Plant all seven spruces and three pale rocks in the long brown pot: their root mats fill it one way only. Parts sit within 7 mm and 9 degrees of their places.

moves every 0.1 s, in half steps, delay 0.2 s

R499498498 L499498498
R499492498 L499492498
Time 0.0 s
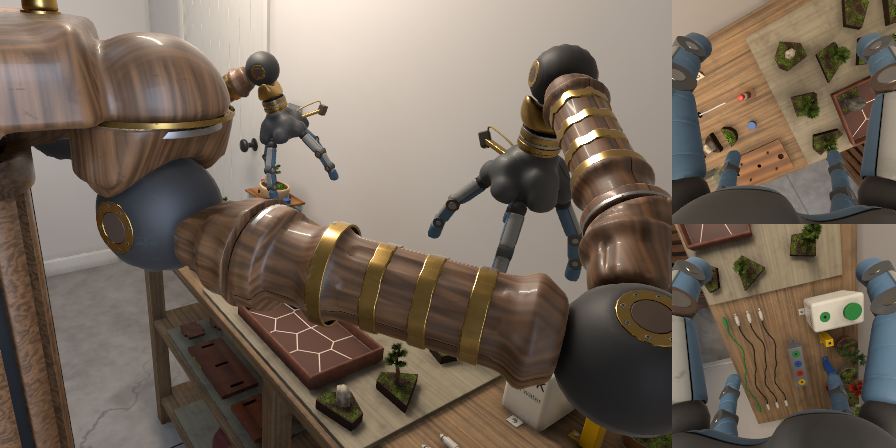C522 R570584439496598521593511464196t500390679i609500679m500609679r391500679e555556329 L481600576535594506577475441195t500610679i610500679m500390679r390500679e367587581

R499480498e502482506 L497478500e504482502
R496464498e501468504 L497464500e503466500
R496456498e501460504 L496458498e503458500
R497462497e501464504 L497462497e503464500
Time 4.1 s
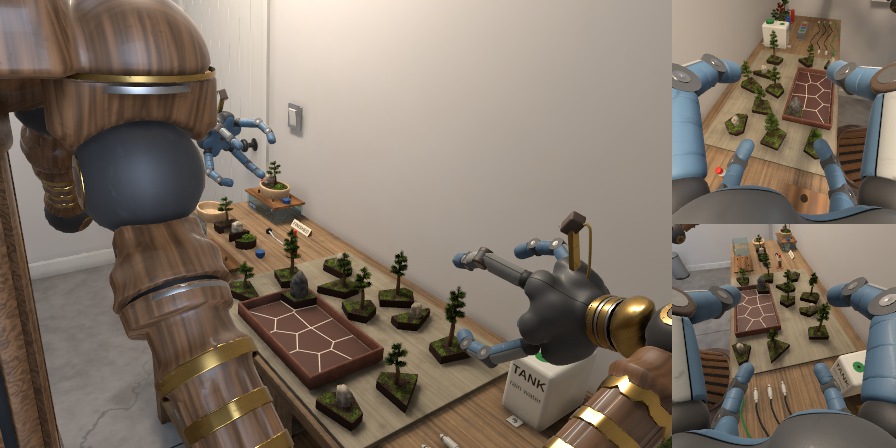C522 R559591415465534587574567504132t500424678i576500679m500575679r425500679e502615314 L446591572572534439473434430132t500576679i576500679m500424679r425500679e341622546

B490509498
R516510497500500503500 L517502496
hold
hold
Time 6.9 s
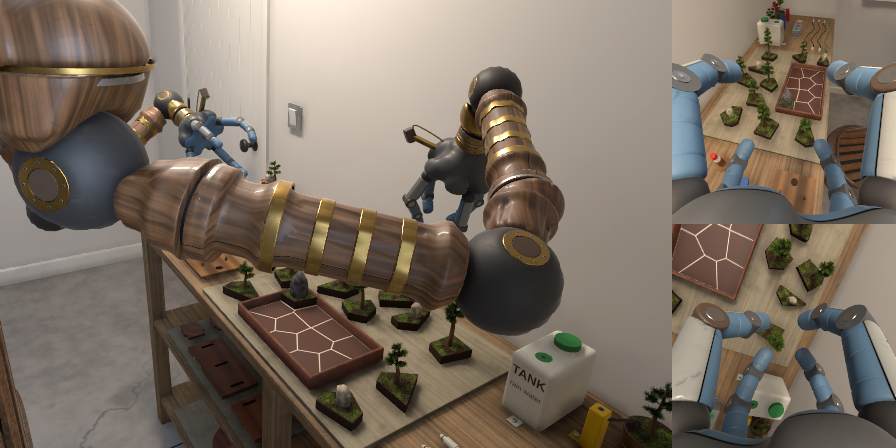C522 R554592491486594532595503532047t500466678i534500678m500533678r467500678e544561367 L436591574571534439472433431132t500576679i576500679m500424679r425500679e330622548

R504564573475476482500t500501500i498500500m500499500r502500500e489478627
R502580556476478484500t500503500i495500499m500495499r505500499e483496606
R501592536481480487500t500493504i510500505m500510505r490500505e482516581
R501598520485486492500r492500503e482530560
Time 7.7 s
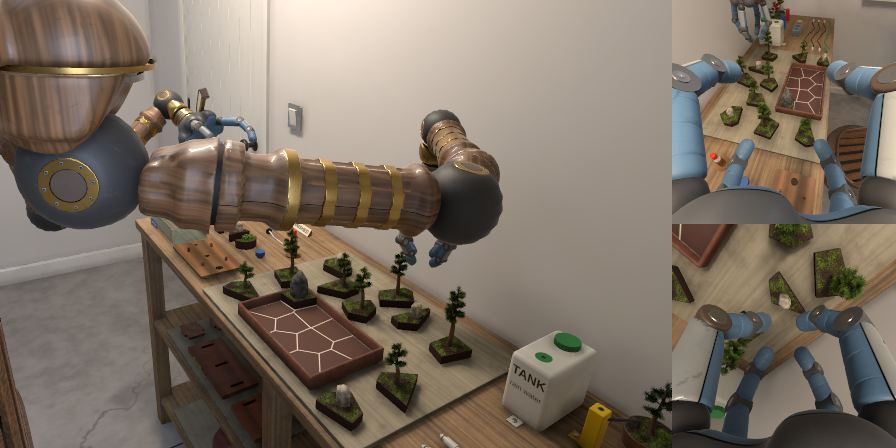C522 R555626514500600499581500558048t500466679i534500679m500533679r467500679e542556410 L436591574571534439472433431132t500576679i576500679m500424679r425500679e330622548

R499552496
R497538497
R499520496
hold
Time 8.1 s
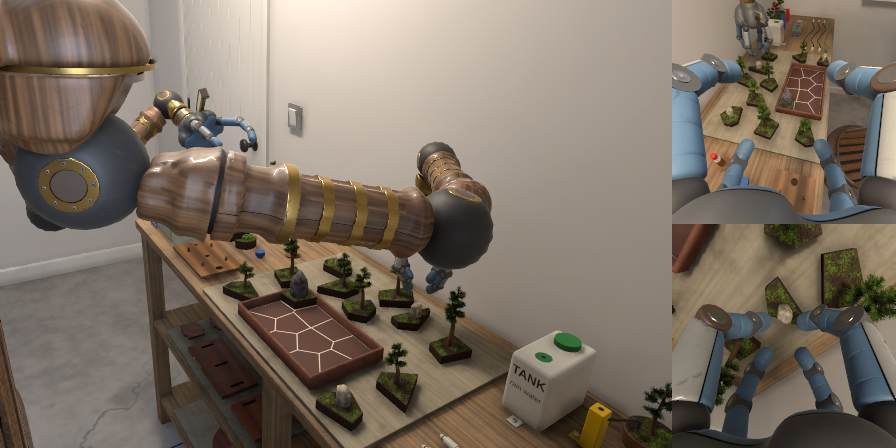C522 R555641514500600500581500558049t500466679i534500679m500534679r466500679e540565410 L436591574571534439472434431132t500576679i576500679m500424679r425500679e330622548

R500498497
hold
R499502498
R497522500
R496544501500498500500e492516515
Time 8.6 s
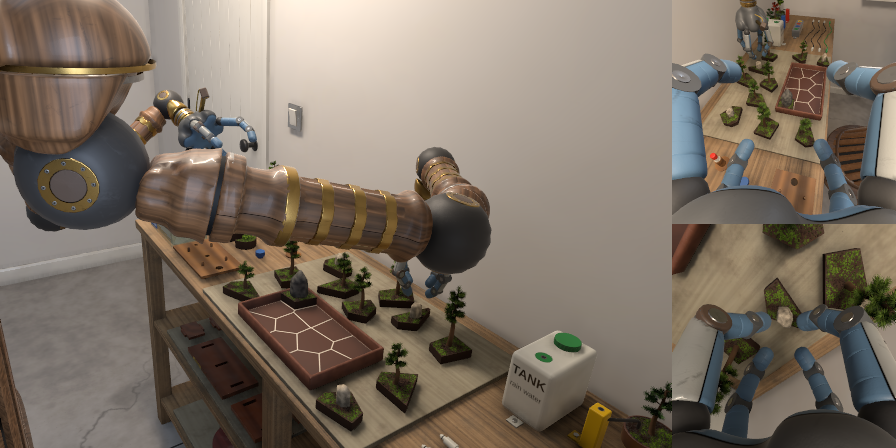C522 R555642514500600500581500558049t500466679i534500679m500534679r466500679e540567410 L436591574571534439472433431132t500576679i576500679m500424679r425500679e330622548

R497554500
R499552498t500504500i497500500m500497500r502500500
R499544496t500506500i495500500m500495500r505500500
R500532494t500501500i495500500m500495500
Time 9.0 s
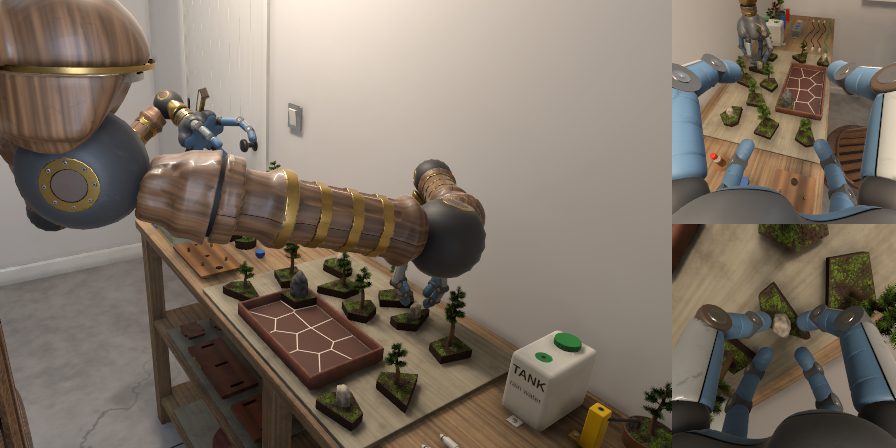C522 R555651515500600500581500559049t500466679i534500679m500534679r466500679e538570411 L436591574571534439472433431132t500576679i576500679m500424679r425500679e330622548

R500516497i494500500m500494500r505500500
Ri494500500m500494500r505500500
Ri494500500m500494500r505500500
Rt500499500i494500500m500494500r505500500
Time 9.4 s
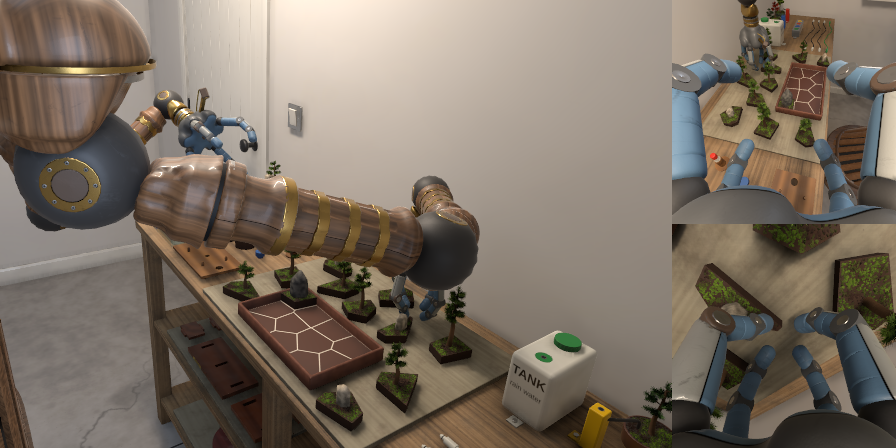C522 R555658514500600500581500559041t500468679i529500679m500529679r471500679e537574412 L436591574571534439472433431132t500576679i576500679m500424679r425500679e330622548

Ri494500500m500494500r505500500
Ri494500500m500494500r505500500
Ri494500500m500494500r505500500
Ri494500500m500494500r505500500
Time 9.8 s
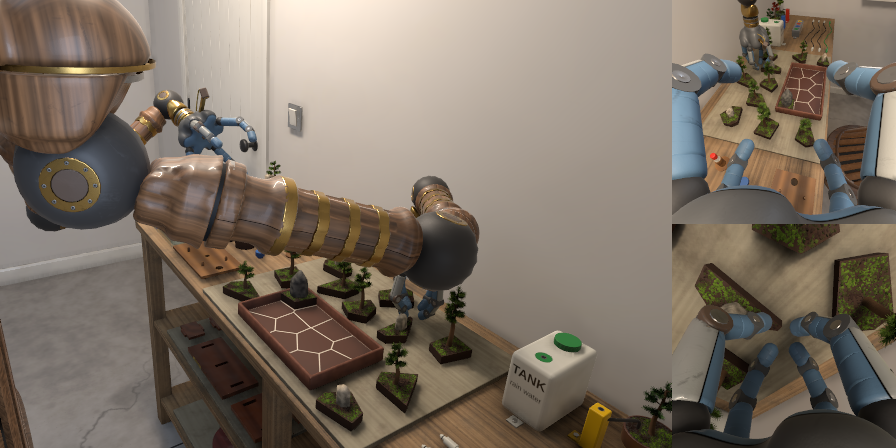C522 R555658514500600500581500559036t500467679i522500679m500522679r476500679e537574412 L436591574571534439472433431132t500576679i576500679m500424679r425500679e330622548

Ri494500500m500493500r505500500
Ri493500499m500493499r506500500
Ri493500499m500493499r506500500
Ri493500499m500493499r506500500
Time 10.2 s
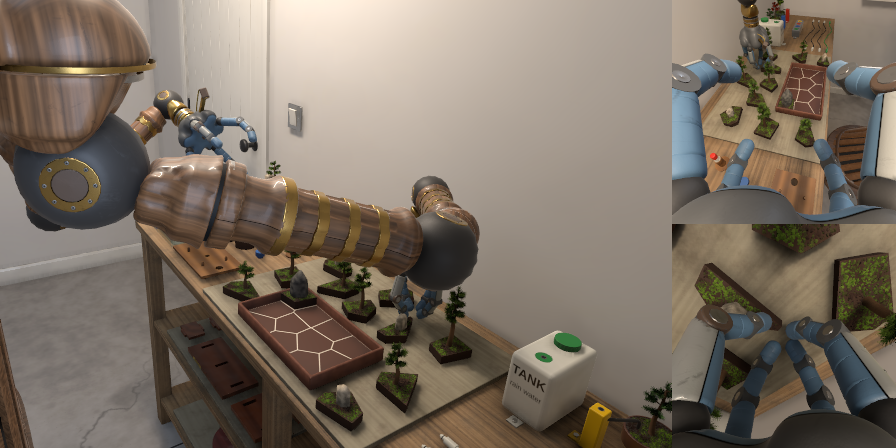C522 R555658514500600500581500559029t500467679i516500680m500515680r482500679e537574412 L436591574571534439472433431132t500576679i576500679m500424679r425500679e330622548

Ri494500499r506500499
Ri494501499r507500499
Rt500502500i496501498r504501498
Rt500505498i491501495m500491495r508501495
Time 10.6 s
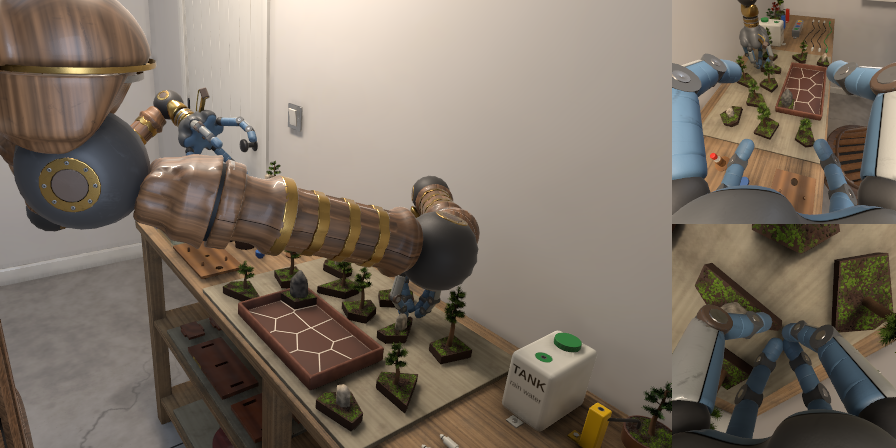C522 R555658514500600500581500559024t500467679i511499680m499510681r487499680e537574412 L436591574571534439472433431132t500576679i576500679m500424679r425500679e330622548

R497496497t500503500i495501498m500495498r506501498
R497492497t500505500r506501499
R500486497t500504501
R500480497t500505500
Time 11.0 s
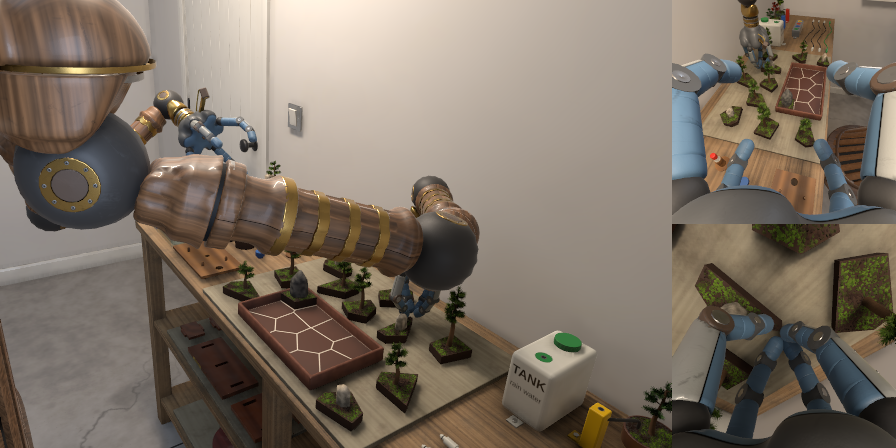C522 R555658514500600500581500559020t500470678i509497680m499510680r489498680e537574412 L436591574571534439472433431132t500576679i576500679m500424679r425500679e330622548

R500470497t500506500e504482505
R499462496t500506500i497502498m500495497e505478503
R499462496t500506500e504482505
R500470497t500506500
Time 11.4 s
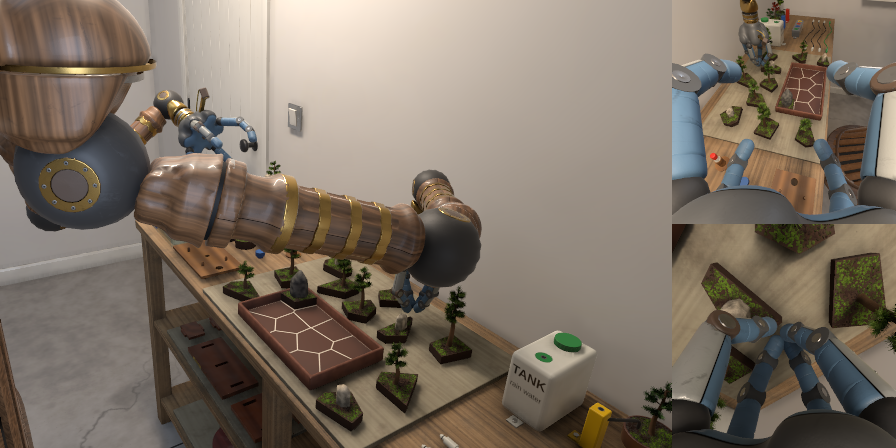C522 R555654514500600500581500559016t500475679i509498681m500511681r490498681e538572411 L436591574571534439472433431132t500576679i576500679m500424679r425500679e330622548

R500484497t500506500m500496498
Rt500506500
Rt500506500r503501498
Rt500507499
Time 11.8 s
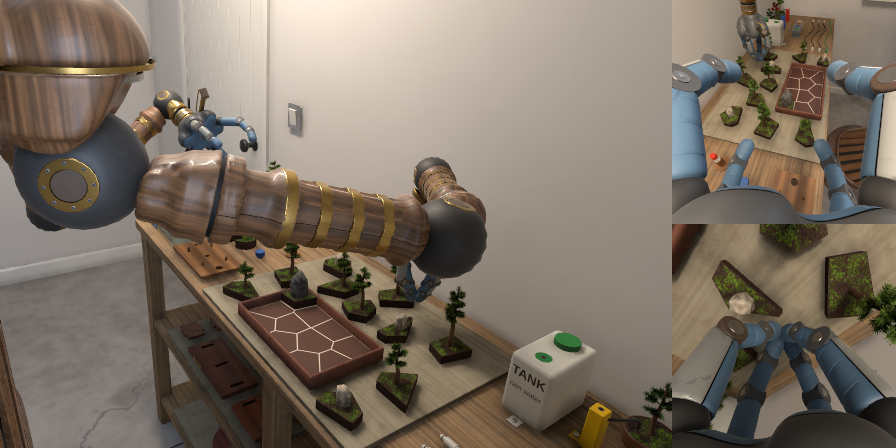C522 R555648514500600500581500559009t500482679i509498680m500511681r490498681e539569411 L436591574571534439472433431132t500576679i576500679m500424679r425500679e330622548

R497496497500498500500t500503499i504501499m500502498r496501498
R492486491500484500500t500496498i509500498m500508497r491500498
R487476482500470500500t500488500i515500499m500512498r486500499
R481476471500456500500t500486499i518500500m500516499r482500500
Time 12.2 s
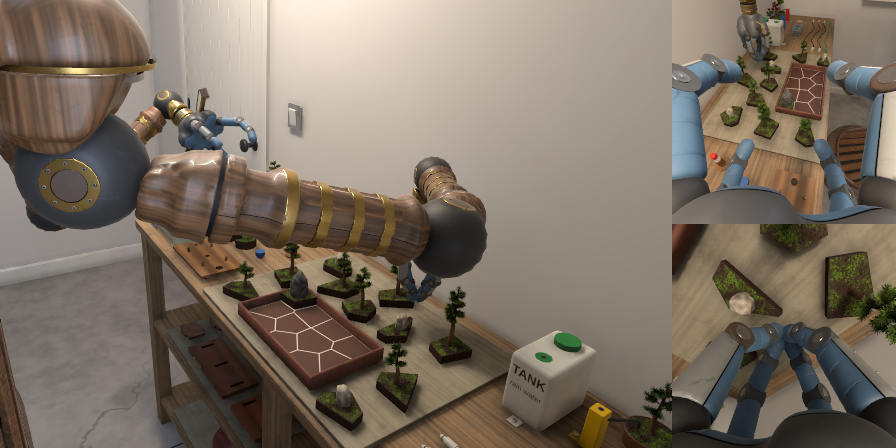C522 R555648514500600500580500560007t500486680i510499680m500512681r489499680e539569411 L436591574571534439472433431132t500576679i576500679m500424679r425500679e330622548

R475484464501446502500t500484500i518500501m500518501r482500501e511488473
R473490462501442502500i512501500m500512500r488501500e511486470
R473494462500442500500
R473496465498450501500
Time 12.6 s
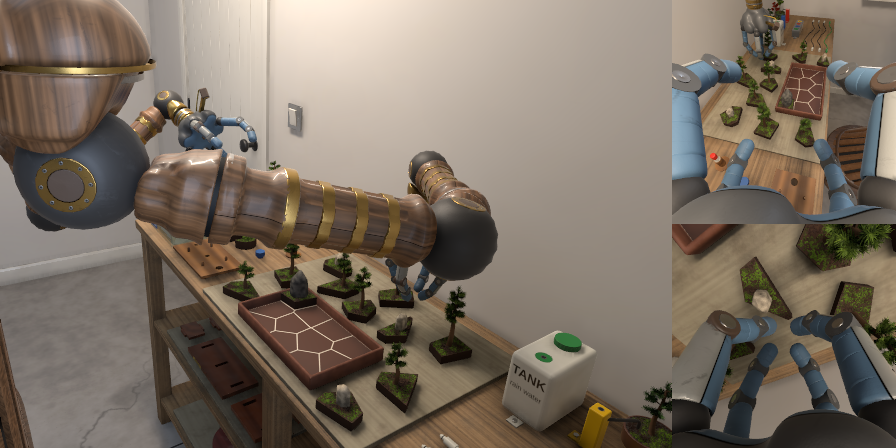C522 R551643509500600500557500582036t500472679i527499679m500527679r473499679e541566404 L436591574571534439472433431132t500576679i576500679m500424679r425500679e330622548

R477496467498462501500r499500500
R486498480498480501500
hold
hold
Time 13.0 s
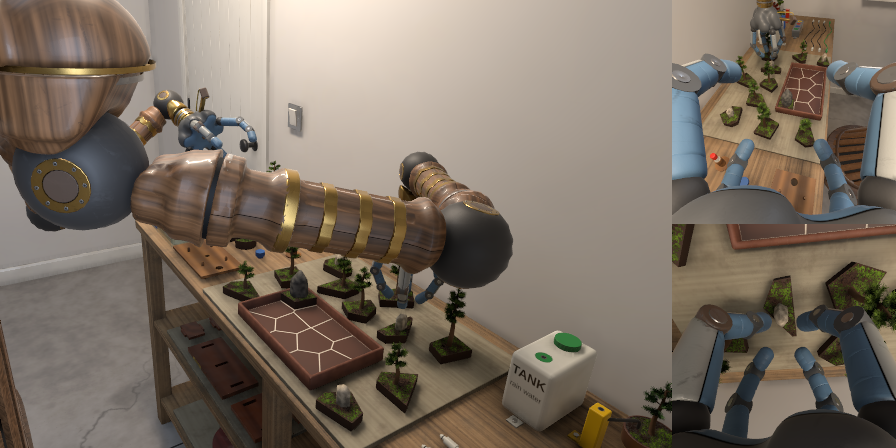C522 R545643502500600500522500598048t500466679i534500679m500534679r466500679e543565397 L436591574571534439472433431132t500576679i576500679m500424679r425500679e330622548

hold
hold
hold
hold
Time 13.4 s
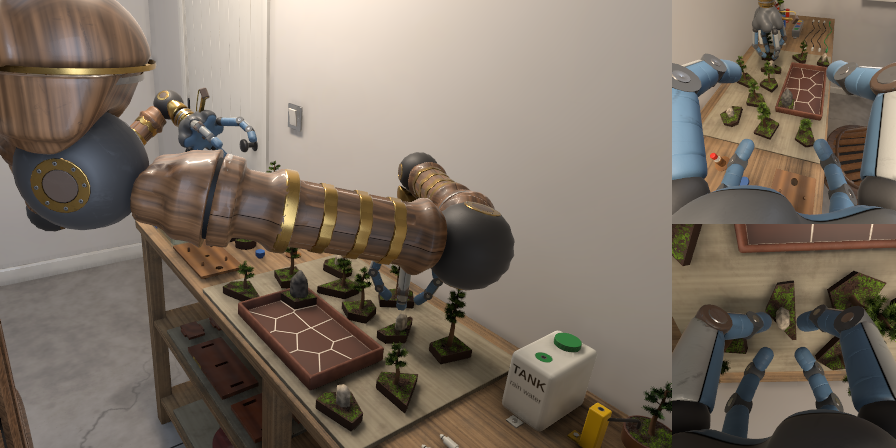C522 R544643501500600500520500598048t500466679i534500679m500534679r466500679e543565397 L436591574571534439472433431132t500576679i576500679m500424679r425500679e330622548

hold
R500498494
hold
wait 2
R499522498
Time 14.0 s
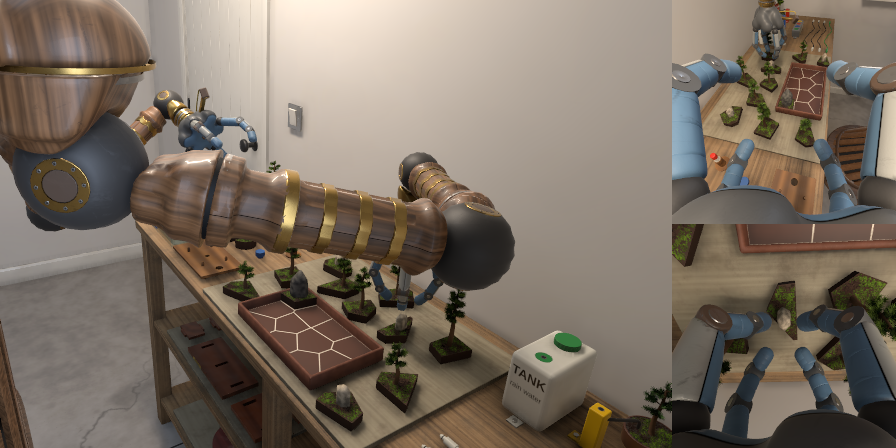C522 R545643501500600500520500598048t500466679i534500679m500534679r466500679e543565397 L436591574571534439472433431132t500576679i576500679m500424679r425500679e330622548

R499546498502498499500e494522508
R499556498e492526506
R499552498t500503500i498500500m500497500r503500500e491530508
R499542498t500506500i496500500m500495500r505500500e492524506
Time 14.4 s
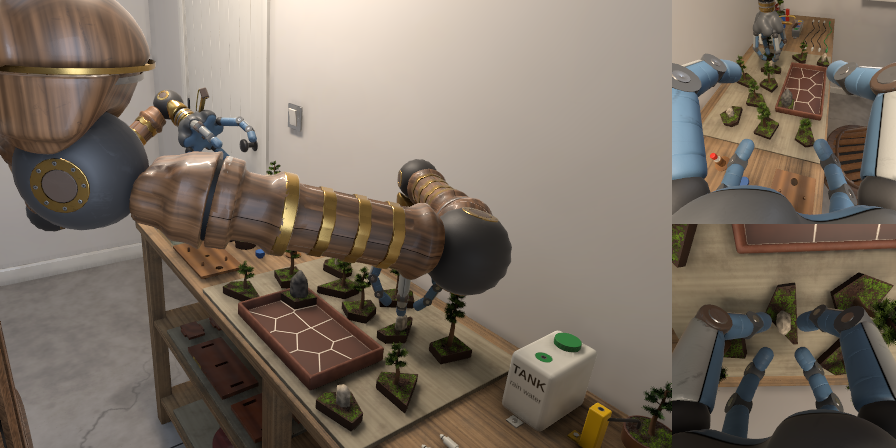C522 R545648501500600500519500598048t500466679i534500679m500534679r466500679e542567397 L436591574571534439472433431132t500576679i576500679m500424679r425500679e330622548

R499530496i496500500e495516507
R499516496t500506500i495500500m500495500r505500500e497508505
Rt500506500i495500500m500495500r505500500
Rt500506500i495500500m500495500r505500500
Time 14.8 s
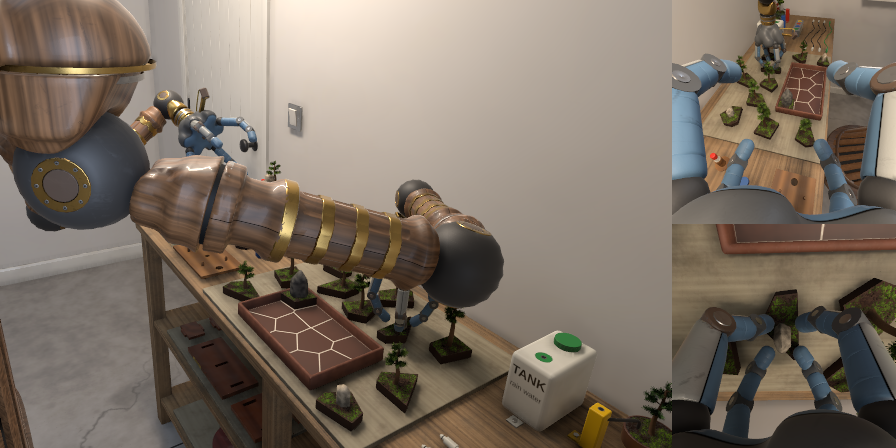C522 R544658501500600500519500598040t500471679i531500679m500530679r470500679e541572398 L436591574571534439472433431132t500576679i576500679m500424679r425500679e330622548

Rt500506500i495500500m500495500r505500500
Rt500506500i495500500m500495500r505500500
Rt500506500i495500500m500495500r505500500
Rt500501500i495500500m500494500r500500499
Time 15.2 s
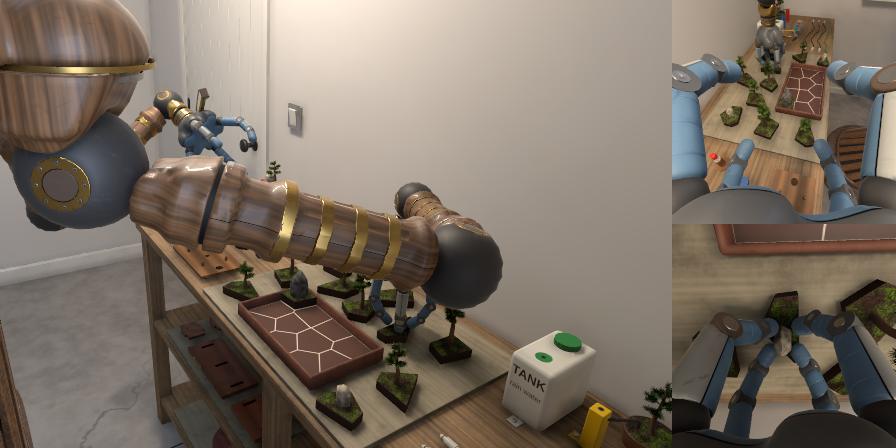C522 R544658501500600500519500598028t500478679i526500679m500525679r475500679e541572397 L436591574571534439472433431132t500576679i576500679m500424679r425500679e330622548

Rt500500499i495500500m500499499r499500499
Ri495500500
Ri494500500
Ri494500499
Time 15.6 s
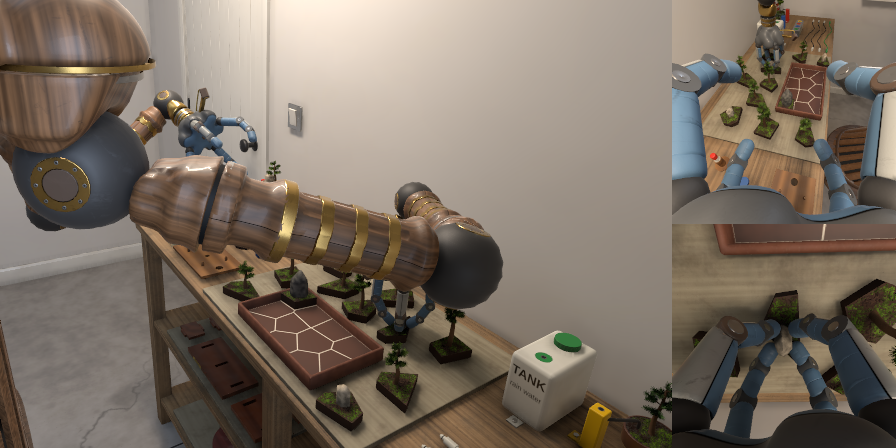C522 R544658501500600500519500598023t500480680i520500679m500522680r476500679e541572397 L436591574571534439472433431132t500576679i576500679m500424679r425500679e330622548

Rt500503499i497500498m500496499r502500499
Rt500506497i494500496m500491496r507500497
Rt500509496i490500494m500487494r512500494
Ri489500494r513500494
Rt500505497i493500496m499492496r508500496
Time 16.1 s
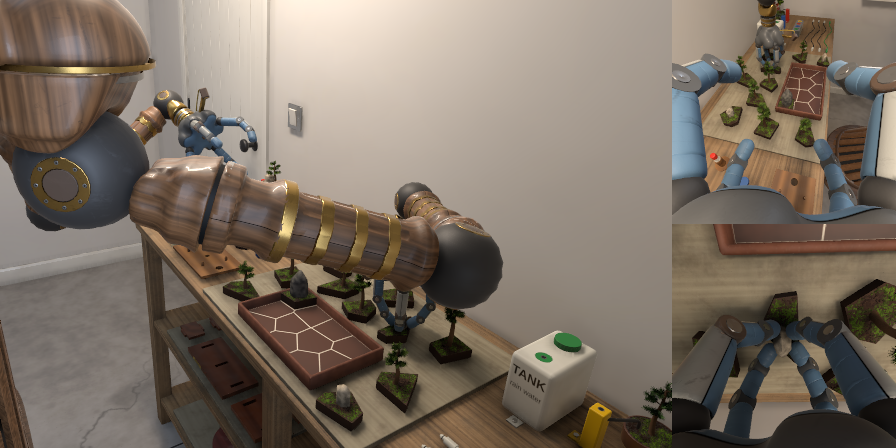C522 R544658501500600500519500598022t500480679i516500679m500522679r476500679e541572397 L436591574571534439472433431132t500576679i576500679m500424679r425500679e330622548

R500494497t500505497r507500497
R500492497r507501497
R500486497
R497480497
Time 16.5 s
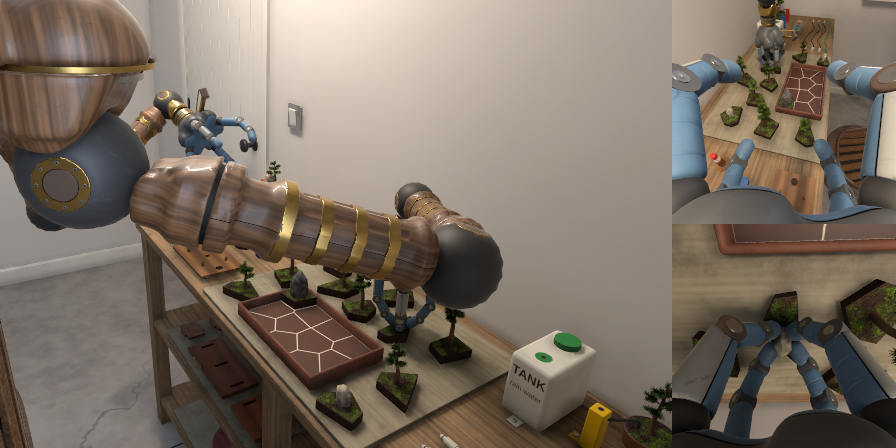C522 R545658501500600500519500598021t500481679i516500678m500521679r477499678e541572397 L436591574571534439472433431132t500576679i576500679m500424679r425500679e330622548

R497468497
R500460497
R500462497
R497470497t500506497i492500496m499490495r509502496
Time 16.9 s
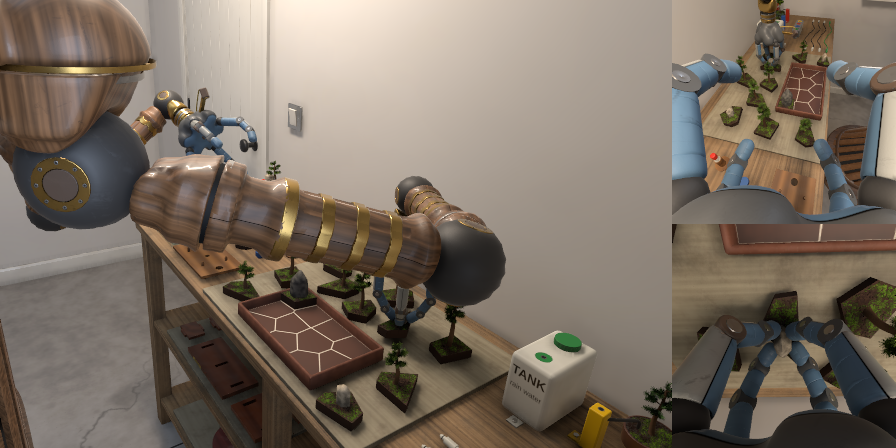C522 R544654501500600500519500598021t500481679i516500678m500521679r477500678e541571397 L436591574571534439472433431132t500576679i576500679m500424679r425500679e330622548

R499484496t500507496i491499495m499488494r510502495
R500494497t500508496i490499494r511502494
Rr511501495
hold
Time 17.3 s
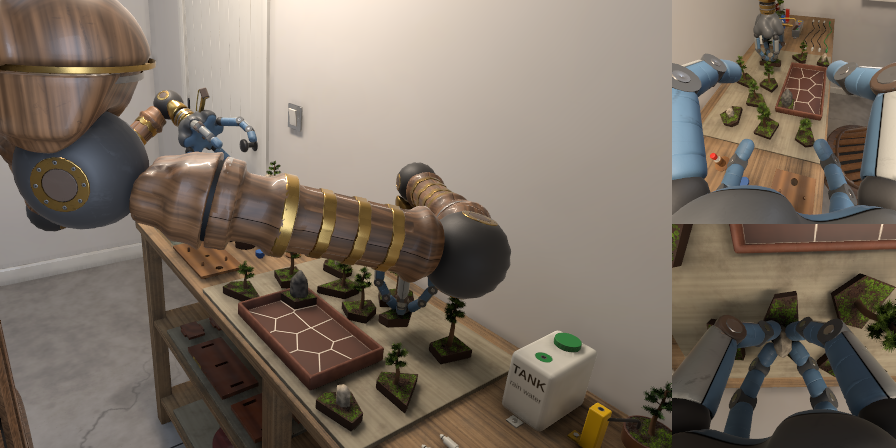C522 R544648501500600500519500598021t500481678i516500678m500521679r477500678e542568396 L436591574571534439472433431132t500576679i576500679m500424679r425500679e330622548

R500496497i490500495
R499482496500496500500
R497464497500492500500e504480505
R490446498500486500500e507466505
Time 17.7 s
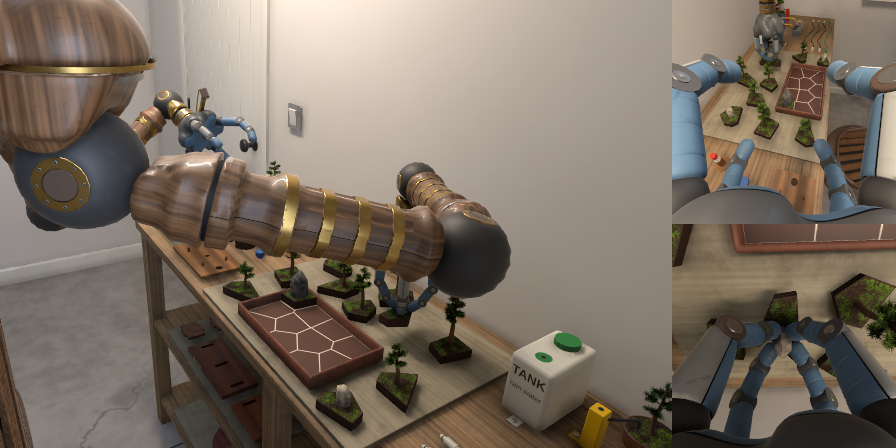C522 R545648501500600500519500598020t500481678i516500678m501521679r478500678e542568397 L436591574571534439472433431132t500576679i576500679m500424679r425500679e330622548

R480432498501480502500e507464505
R460424500501472502500e505464506
R439426499500464500500e505460512
R421438499500460500500
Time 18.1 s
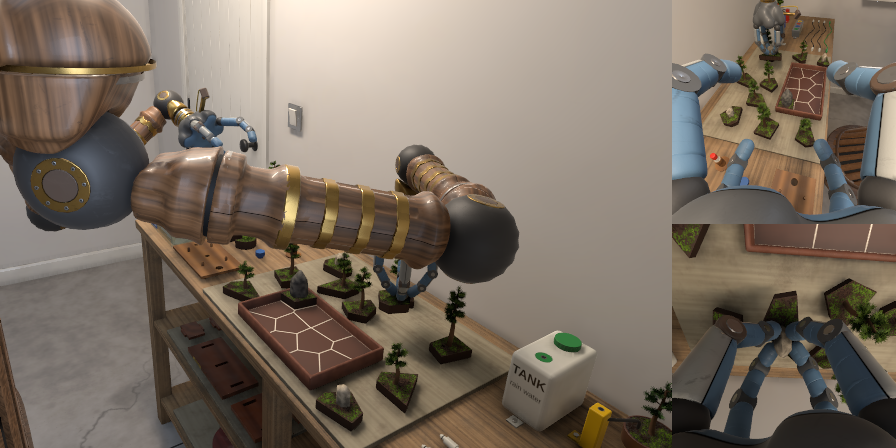C522 R542637501500600501509499600020t500481678i516500678m501521679r478500678e544561396 L436591574571534439472433431132t500576679i576500679m500424679r425500679e330622548

R411454500500458500500t500507497m498487494r510502495
R402472499498456501500
R398484500498454501500e494492534
R396492501501452502500e493494538
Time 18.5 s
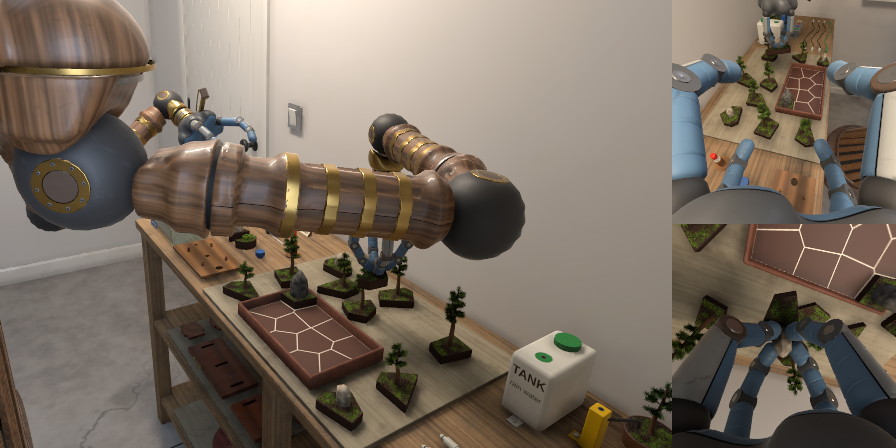C522 R526623502501600501479499598020t500481678i516500678m501521679r478500678e544555398 L436591574571534439472433431132t500576679i576500679m500424679r425500679e330622549

R398498500501452502500e491500539
R398502500501452502500e488508544
R398504500501452502500e486504548
R399514499500454500500
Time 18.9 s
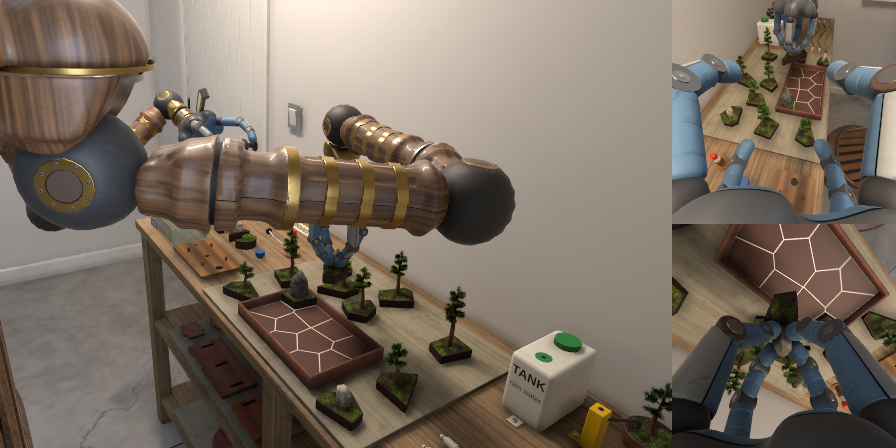C522 R503621503500600501445499583020t500481679i516500678m501521679r478500678e543553406 L436591574571534439472433431132t500576679i576500679m500424679r425500679e330622549

R403526500500456500500
R411544500500458503500
R423560499501462502500
R446566498501468502500e484534527
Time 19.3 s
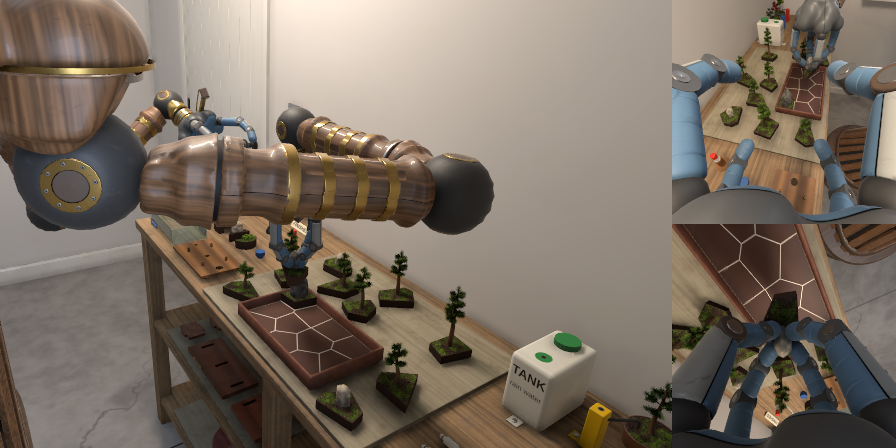C522 R480625504500600501419499558020t500481679i516500678m501521679r478500678e540555417 L436591574571534439472433431132t500576679i576500679m500424679r425500679e330622549

R468564496501474502500e487528516
R482556497501482502500
R492544496500488500500
R497530497502492499500
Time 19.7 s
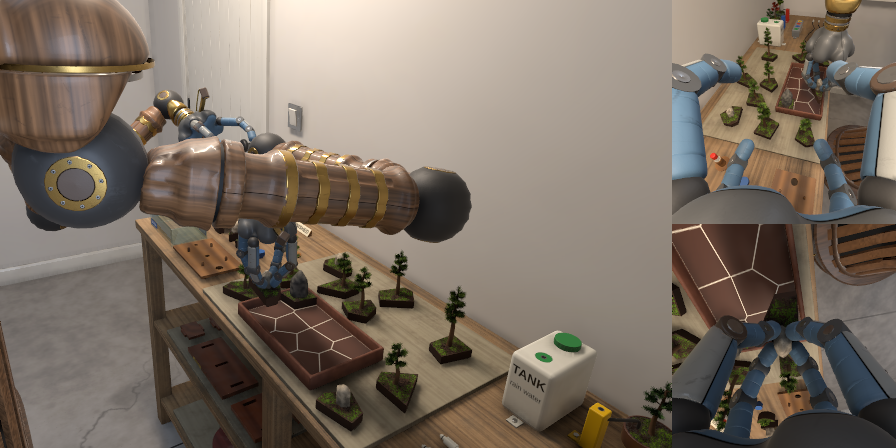C522 R468640504499600501407499535020t500481679i516500678m500521679r478500678e536562424 L436591574571534439472433431132t500576679i576500679m500424679r425500679e330622548

R497522497502494499500
R499510498
R500502497501498502500
Ri491500495m497487493r511503494
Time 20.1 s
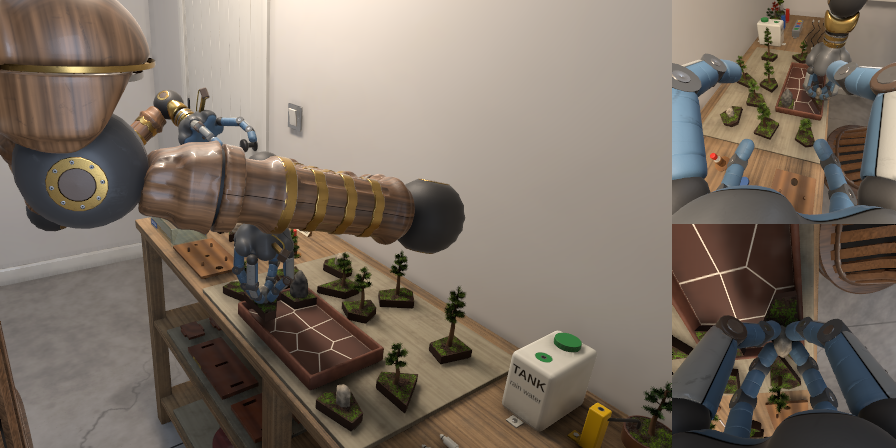C522 R467648504500600502404499528020t500481679i516500678m501521679r478500678e534567424 L436591574571534439472433431132t500576679i576500679m500424679r425500679e330622548

hold
hold
R502500499502502499500
R503504500506502498500
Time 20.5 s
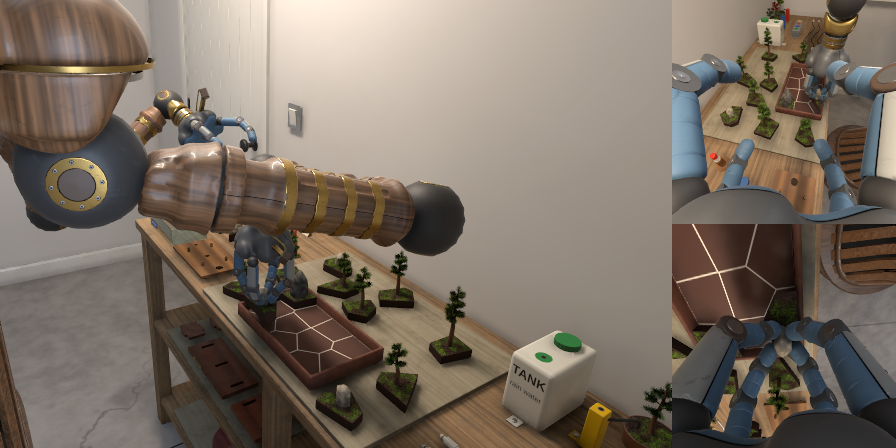C522 R467648504499600502404498527020t500481679i516500678m500521679r478500678e535567424 L436591574571534439472433431132t500576679i576500679m500424679r425500679e330622548

R502512499
R500520497
R500522497
R497520497
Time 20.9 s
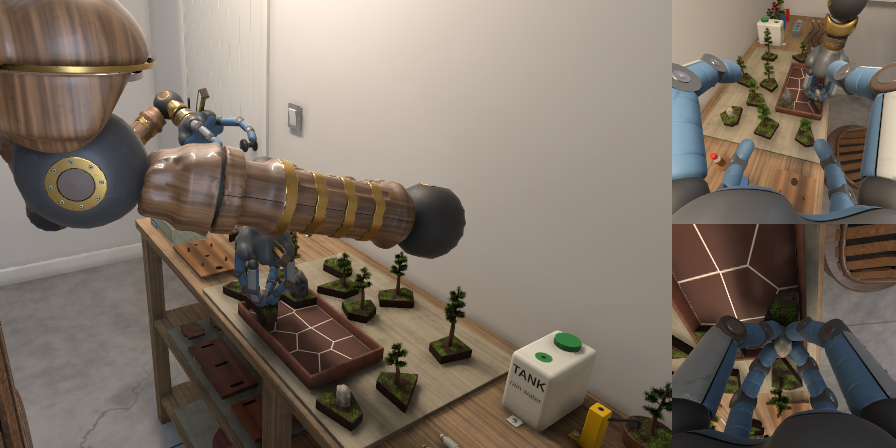C522 R467651504500600504404499528020t500481679i516500678m500521679r478500678e534569423 L436591574571534439472433431132t500576679i576500679m500424679r425500679e330622548

R493514498
R489506499
R492502499
R497504497
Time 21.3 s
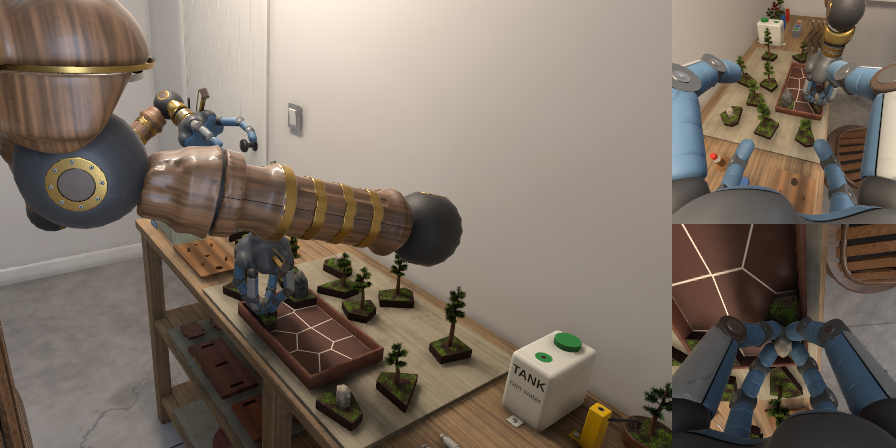C522 R466655505500600504404499528020t500481679i516500678m500521679r478500678e533571424 L436591574571534439472433431132t500576679i576500679m500424679r425500679e330622548

hold
R500500497
hold
hold
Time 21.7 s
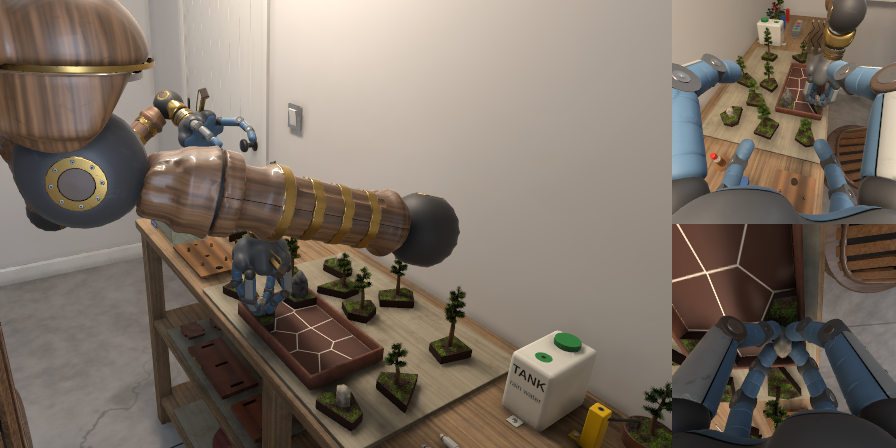C522 R466656505500600504404499528020t500482679i516500678m500521679r477500678e533572424 L436591574571534439472433431132t500576679i576500679m500424679r425500679e330622548

Rt500505497i494500497m498490495r509502496
Rt500502499i498500499m499496498r503501499
Rt500499500i501500500m500501500r499500500
Rt500499500i501500500m500501500r499500500
Rt500498500i502500500m500502500r498500500
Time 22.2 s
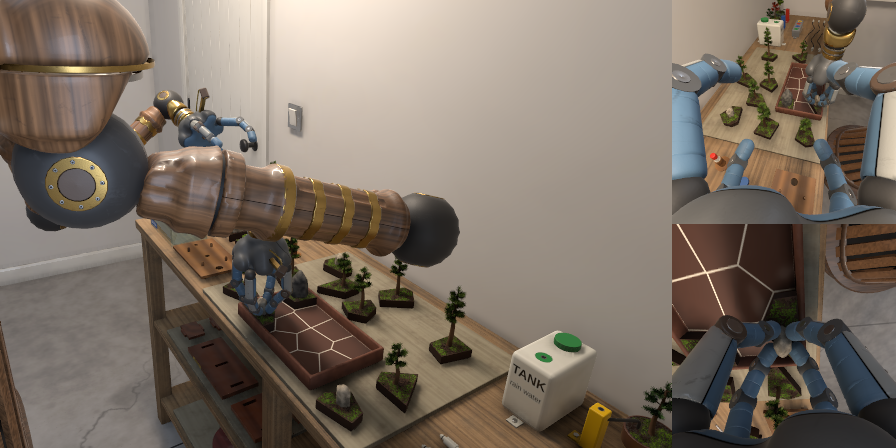C522 R466656505500600504404499528021t500481679i516500678m500522679r477500679e533572424 L436591574571534439472433431132t500576679i576500679m500424679r425500679e330622548

Rt500498500i503500500m500502500r498500500
Rt500493500i508500500m500506500r494500500
Rt500489500i514500500m500510500r489500500
Rm500508500r491500500
Rm500504500r495500500
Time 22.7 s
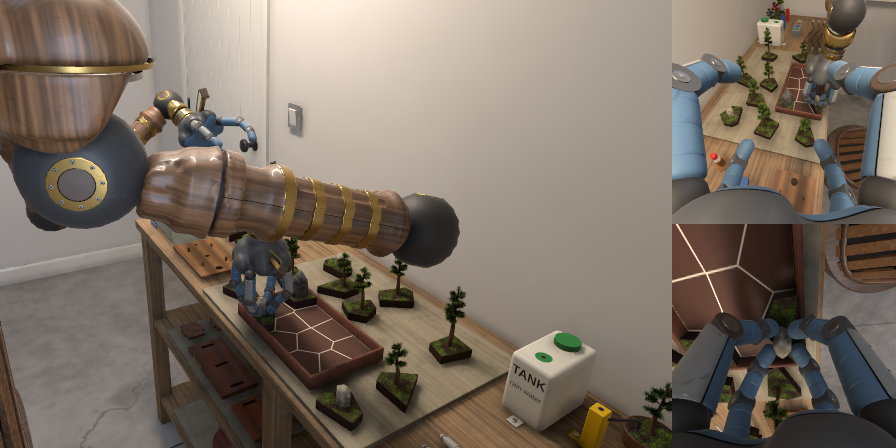C522 R466656505500600504404499528035t500474679i523500678m500528679r471500678e533572424 L436591574571534439472433431132t500576679i576500679m500424679r425500679e330622548

Rr501500500
hold
hold
hold
hold
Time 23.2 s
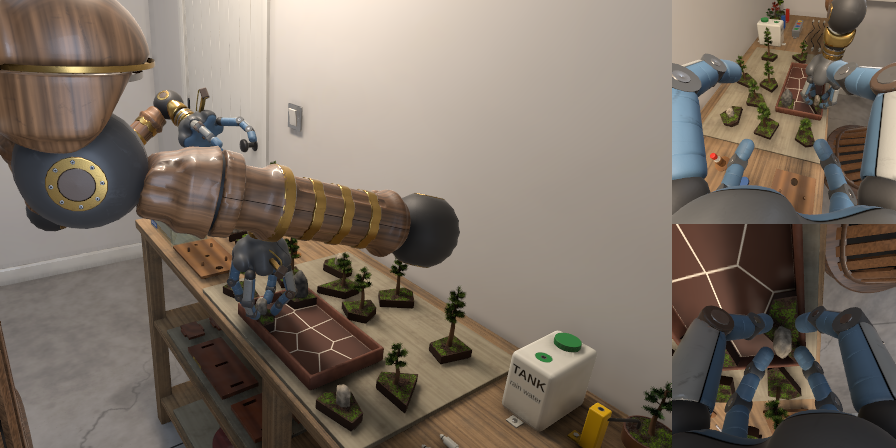C522 R466656505500600504404499528044t500468679i532500678m500532679r468500678e533572424 L436591574571534439472433431132t500576679i576500679m500424679r425500679e330622548

R500496497
hold
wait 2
R499482496501504502500e503490500 L514498491506502500500t500495500i495500500m500505500r506500500
R499462496504512502500t500497500i503500500m500503500r497500500e508484494 L532496486513504500500t500489500i489500500m500511500r511500500
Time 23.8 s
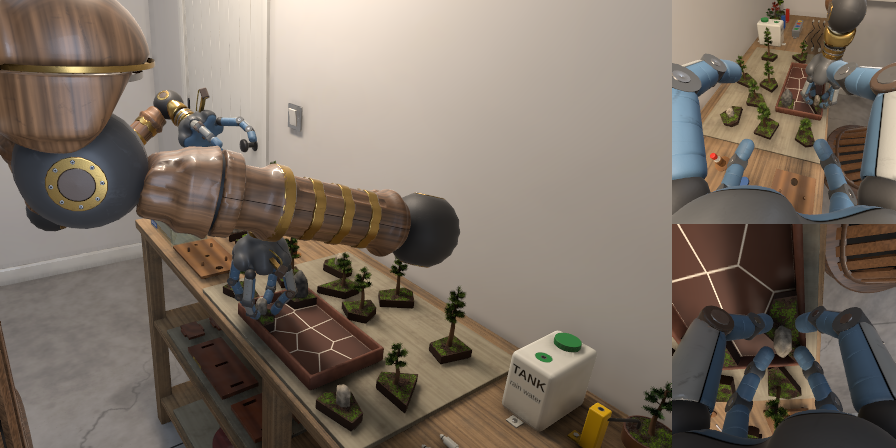C522 R466655505500600504404499528044t500468679i532500678m500532679r468500678e533572424 L436591574571534439472433431132t500576679i576500679m500424679r425500679e330622548

R500442497507520505500t500491500i509500500m500509500r492500500e511484485 L553496479520506499500t500488500i488500500m500512500r512500500
R500426497508528506500t500486500i514500500m500514500r486500500e515486477 L566496473527510498500t500488500i488500500m500512500r512500500
R500410494511536509500t500483500i518500501m500517500r483500501e513480476 L582496467538514499500t500488500i488500500m500512500r512500500
R500400494513542512500t500482500i519500501m500518500r481500501 L594494462547518500500t500487500i488500500m500512500r512500500
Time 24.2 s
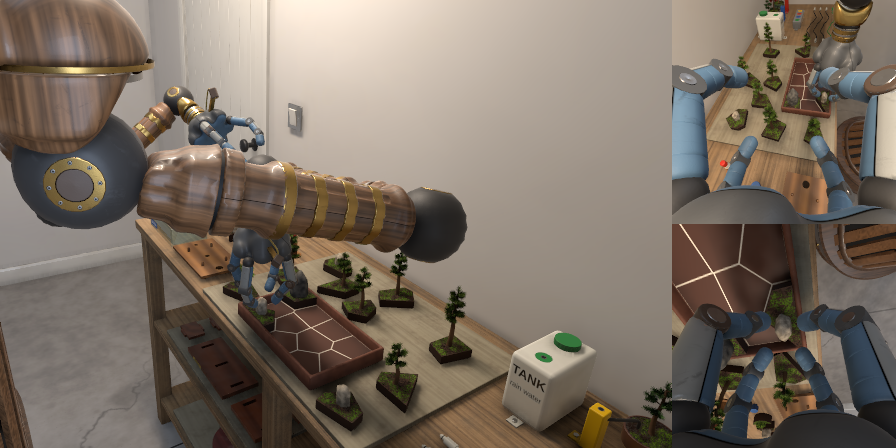C522 R466646505498600508408495539054t500463679i536500678m500537679r464500678e535569421 L445591571569541440469442425111t500565679i566500679m500434679r435500679e333621552

R500394494514548514500t500482500i519500500m500519500r481500500 L597494463551524499500t500488500i487500500m500513500r512500500
R502394496514552517500t500482500i519500500m500519500r481500500 L595494464551526499500t500495499i494500499m500506499r506500499
R505396490514552520500t500482500i519500500m500519500r481500500e515492461 L591494465550528500500t500486495i480500494m500520494r520500494e574428566
R510400484514552522500t500486500i515500500m500516500r485500500e515492453 L588494465549532503500t500498500i497500500m500503500r503500500e580420563
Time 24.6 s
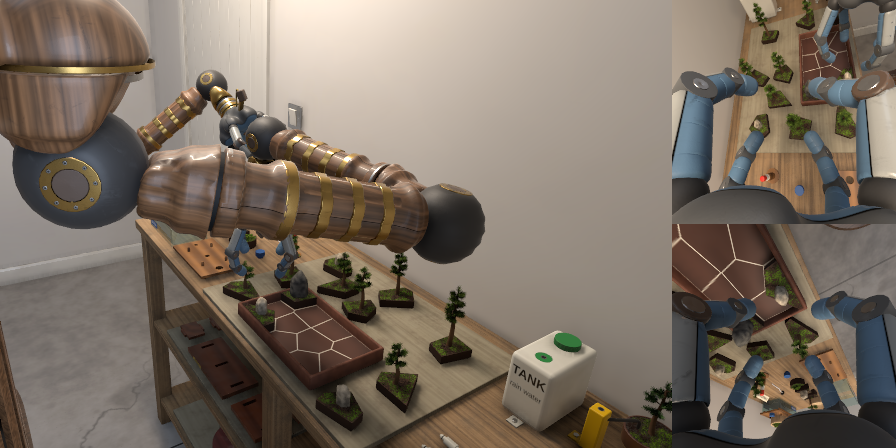C522 R466620505493597522432480570103t500438679i561500679m500560679r439500679e539565412 L468591563558563449453475415081t500550679i551500679m500449679r449500679e348607568

R519408473512554524500m500510500e515502437 L587496466548534504500t500492498i489500497m500511497r511500497e591418554
R530418464512552527500e514512423 L587498466546536505500t500505502i506500503m500494503r493500503e597418544
R539430454512550529500e511524404 L585504467543538508500e602420534
R547444444510550531500 L582512467542538509500e607424522
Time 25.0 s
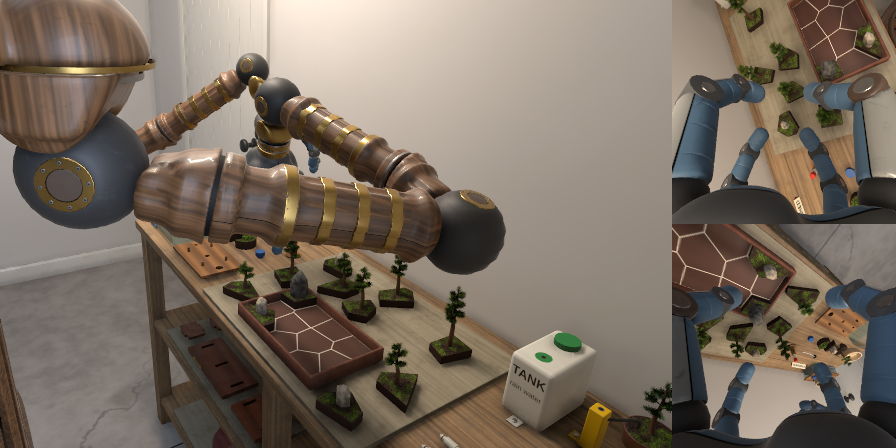C522 R469602501489593534465464587131t500425679i575500679m500575679r425500679e542563404 L484591557546579459434500425066t500543677i542500677m500458677r458500677e362594578

R553460439509550532500 L579526467539540509500r497500501e607434509
R556472437510548533500 L574540469537542510500
R558484433508546535500 L565558474536544514500i501500500m500499500
R560494431507546536500 L554572478533544517500
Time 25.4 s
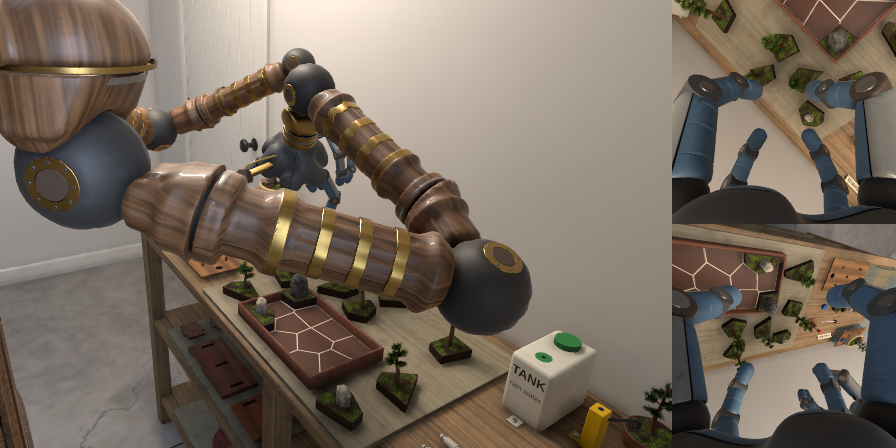C522 R481590488482586549515454587132t500424679i575500679m500576679r425500679e541574373 L504598550527593476411514456075t500548678i547500679m500453679r452500679e391574582

R558498433507544539500 L540586482530542517500e578478478
R557500434505544540500 L524592488527540516500e563488478
R556500437505542540500e426570400 L509584495520534514500e547502478
R558500435504540541500e421564412 L502570499515526511500e535508483
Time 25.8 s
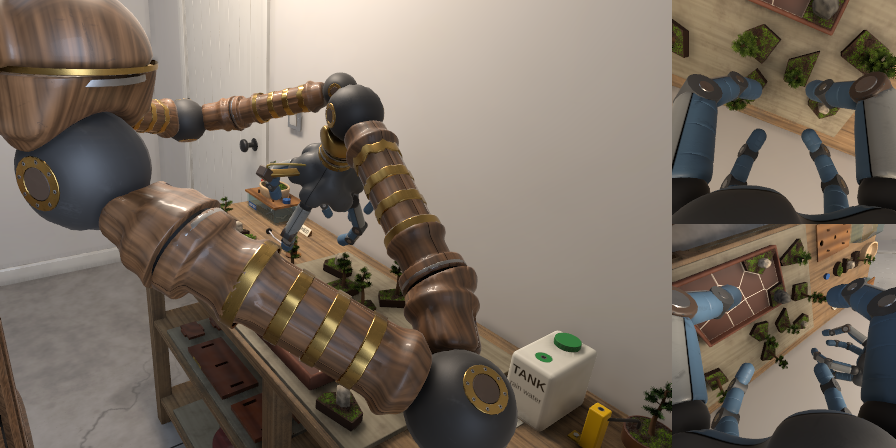C522 R493589475477577559552458574132t500424679i575500679m500576679r425500679e532588351 L513614547510599490401509487076t500548678i548500679m500452679r452500679e405569579

R558502435503538544500e420560427 L498554501509518508500e524508488
R559502434503536544500 L497540500505512506500
R561500433502536546500 L497522500
R561500430500534547500 L497504500503500500500
